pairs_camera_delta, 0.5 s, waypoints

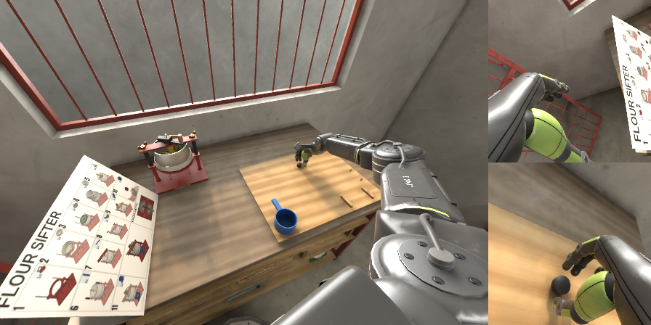R 283 1 896, -2 75 66, -12 -66 74, 39, tips 15 20 124, 24 74 125, 6 74 125, -10 40 66, -21 39 60. L -472 128 192, 0 74 68, 63 53 -57, 96, tips 15 12 123, 21 -106 124, 4 -106 125, -13 -107 122, -28 -104 102. Base. Head -29 42. Camera 640, 0 -74 -67

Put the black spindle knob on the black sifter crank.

R: position x=+0 y=+8 z=+8 rotation rx=+0.1 ry=+0.1 rz=+0.0 grip=+1 thumb thumb_x=+0 thumb_y=+0 thumb_z=+0 index index_x=+0 index_y=+0 index_z=+0 middle middle_x=+0 middle_y=+0 middle_z=+0 little little_x=+0 little_y=+0 little_z=+0 | L: position x=+0 y=+0 z=+0 | base forward=+0 left=+0 turn_left=+0.0 | head pan=-0.1 tilt=+0.0
